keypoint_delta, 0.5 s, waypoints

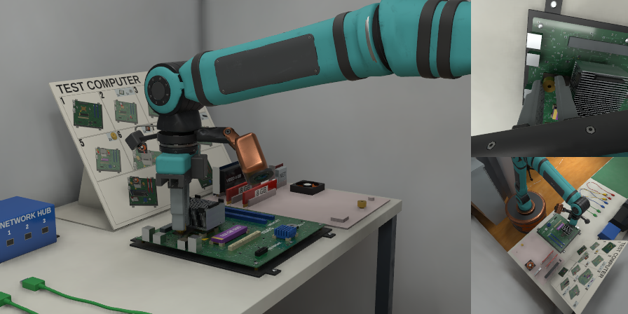R -94 342 1055, 0 100 0, 19 0 98, 16. Camera 388, 0 22 98, 100 1 0

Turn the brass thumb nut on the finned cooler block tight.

R500501501498499516502499482
